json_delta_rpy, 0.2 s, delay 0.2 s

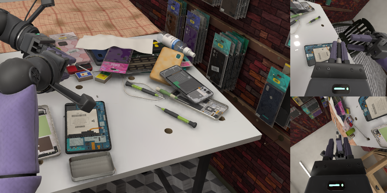R 405 7 182, 56 72 -41, -47 -13 -87, 26. L 413 58 173, 68 -68 -26, -56 -72 42, 9. Camera 300 -595 551, 35 73 -59, 92 -39 7

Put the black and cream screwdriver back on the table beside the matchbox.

{"right": {"position": {"x": 5.5, "y": 7.6, "z": -3.5}, "rotation": {"roll": 0.0, "pitch": -0.2, "yaw": 0.0}}, "left": {"position": {"x": 0.2, "y": 0.5, "z": -0.5}, "grip": 0.00}}
